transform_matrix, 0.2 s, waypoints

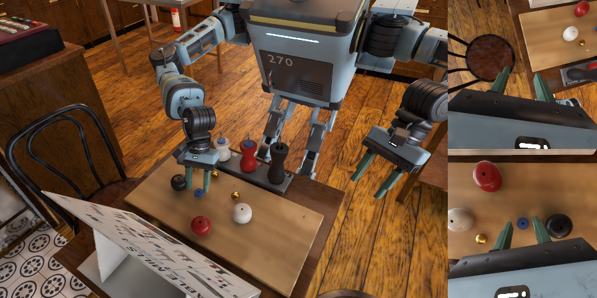R 617 -75 812, 33 9 -94, 26 -97 0, 41. L 503 337 946, 43 -21 -88, -43 -90 0, 50. Base. Camera 1007 301 1430, -61 -43 -66, -54 84 -5
right matrix: 0.908 0.259 0.328 0.617 0.243 -0.966 0.088 -0.075 0.340 0.000 -0.940 0.812; gripper: 0.041
left matrix: 0.790 -0.435 0.432 0.503 -0.381 -0.900 -0.209 0.337 0.480 0.000 -0.877 0.946; gripper: 0.050
base: 0.000 0.000 0.000

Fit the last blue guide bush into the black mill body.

right matrix: 0.908 0.261 0.327 0.617 0.245 -0.965 0.089 -0.074 0.339 -0.001 -0.941 0.796
left matrix: 0.795 -0.432 0.426 0.503 -0.380 -0.902 -0.206 0.337 0.473 0.002 -0.881 0.947
base: 0.001 0.001 0.000
